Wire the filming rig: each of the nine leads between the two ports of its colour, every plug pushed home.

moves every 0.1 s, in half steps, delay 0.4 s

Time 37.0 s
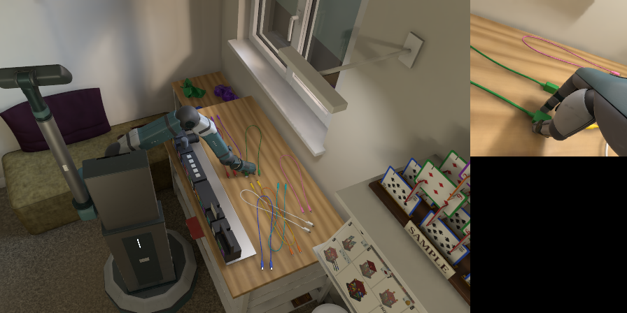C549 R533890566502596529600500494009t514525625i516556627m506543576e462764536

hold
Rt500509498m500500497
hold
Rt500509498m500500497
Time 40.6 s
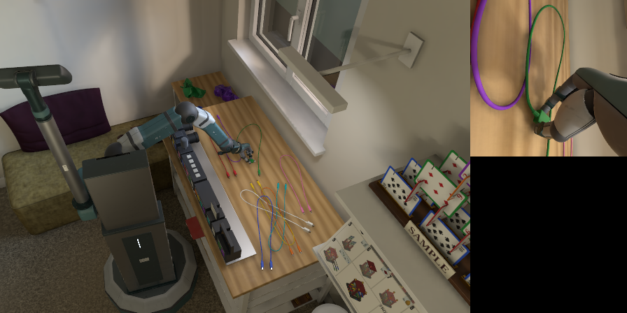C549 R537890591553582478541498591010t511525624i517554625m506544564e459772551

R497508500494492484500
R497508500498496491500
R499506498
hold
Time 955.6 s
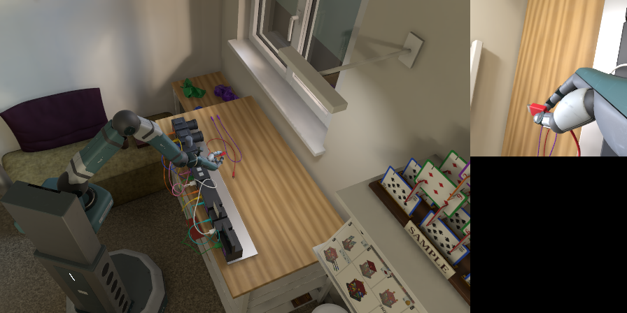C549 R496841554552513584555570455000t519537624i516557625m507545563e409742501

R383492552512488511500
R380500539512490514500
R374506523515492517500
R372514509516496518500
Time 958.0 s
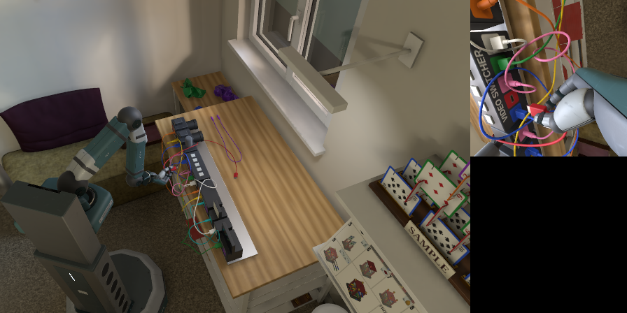C549 R432876557554500584519598488000t518537624i516557625m507545563e404761528

R523508514503504503500
R526510514503506503500
R529510515503506503500
R529512515501504504500
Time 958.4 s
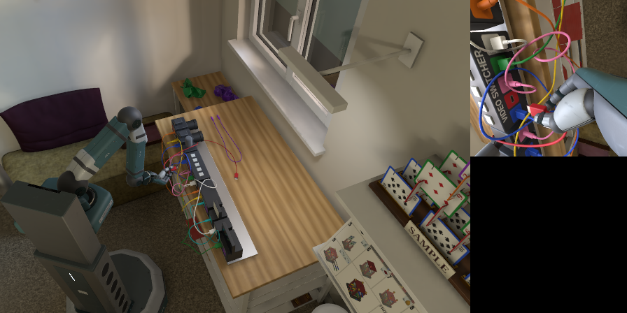C549 R433876557554500584518598488000t518537624i516557625m507545563e404761527

R529510515501504504500
R526508514503504503500
R521504511501504502500
R515502505
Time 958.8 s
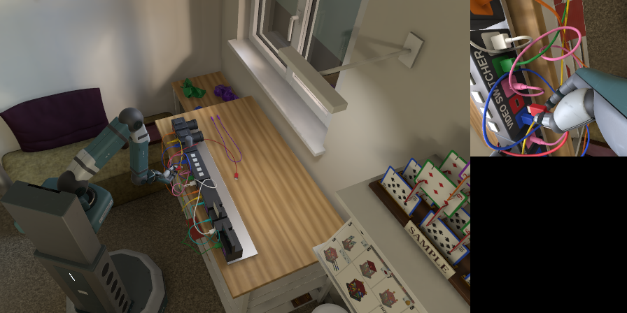C549 R438878560557500582516598489000t518537624i516557625m507545563e406762527

hold
R503500500
hold
hold
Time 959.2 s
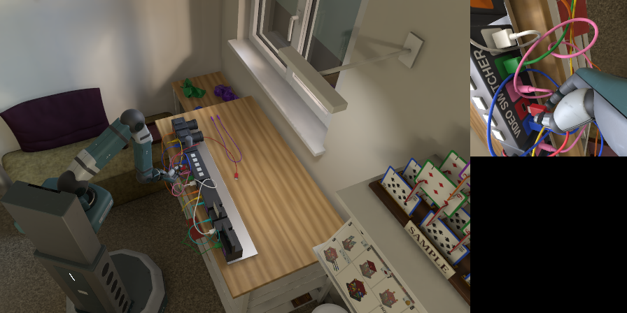C549 R443880563559500581514599490000t518537624i516557625m507545563e407763527

hold
R501500502
R503500503
R505500503
R505500503
R504500502
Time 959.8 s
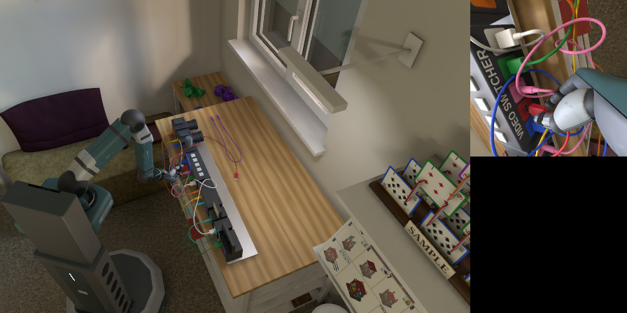C549 R445880563560500580513599490000t518537624i516557625m507545563e407763527

R505500503
R507500505
hold
hold
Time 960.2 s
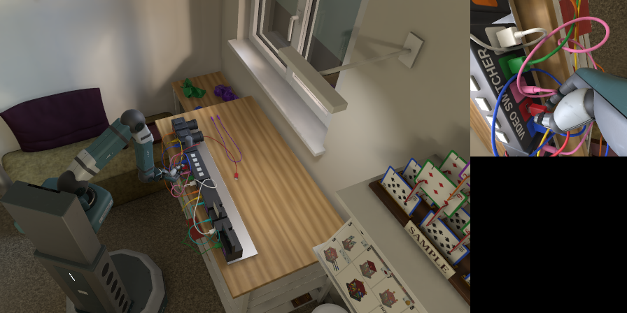C549 R446880564560500580513599490000t518537624i516557625m507545563e407763527

R506498500
R506498498
R506498498
R507498499500500500500
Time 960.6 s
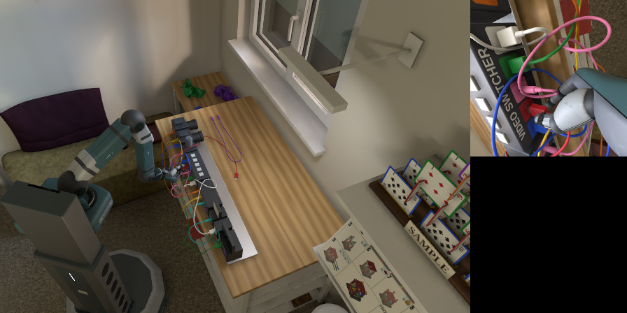C549 R446880564560500580513599489000t517537624i516557625m507545563e407764527

R507498499
R507498499
R507498499502500499500
hold
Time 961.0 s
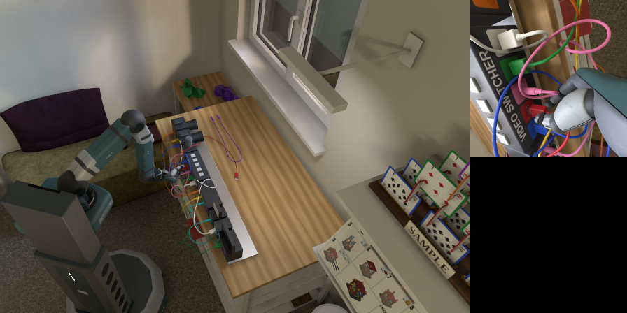C549 R446880563560501580513598489000t517537624i516557625m507545563e408763526

hold
Rt504517494
Rt505517494
Rt506517494
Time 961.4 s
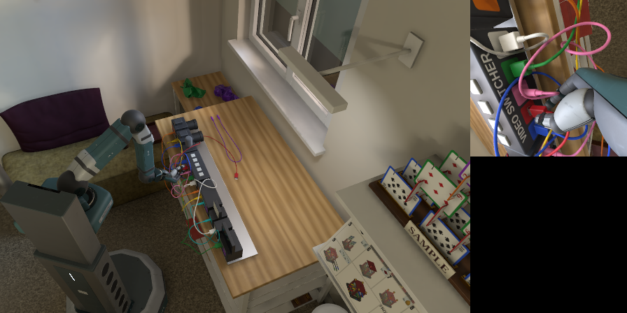C549 R447880563560501580514598489000t516537624i516557625m507545563e408763526

hold
hold
hold
hold
hold
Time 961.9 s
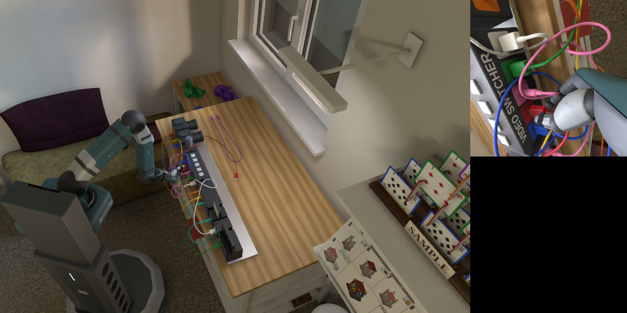C549 R446880563560500580514598489000t517537624i516557625m507545563e408764526

hold
R505498503501502502500
R505498506503502503500
R505498506503502503500
R505500506504502502500
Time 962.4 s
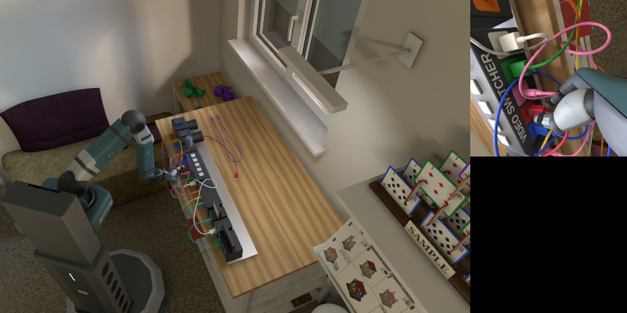C549 R446880562560500580514598489000t518537624i516557625m507545563e408764526

hold
hold
R505498503
hold
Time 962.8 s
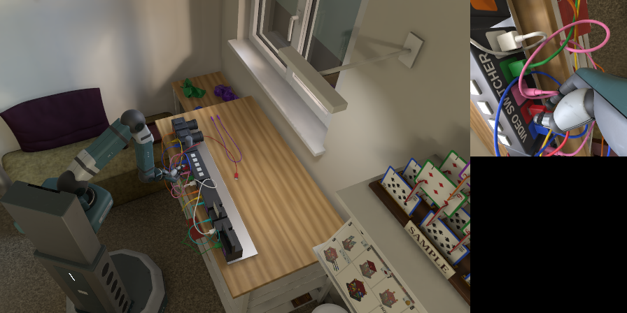C549 R446880563561500579512599490000t519537625i516557625m507545563e408763526

hold
R507498505
R508498503501502502500
R510498505
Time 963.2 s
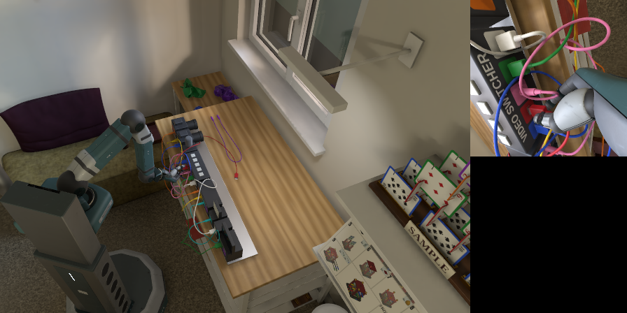C549 R446880563562500579512599491000t519537625i516557625m507545563e408764526

R510498505501502502500
R511498506
R511498506503502500500
hold
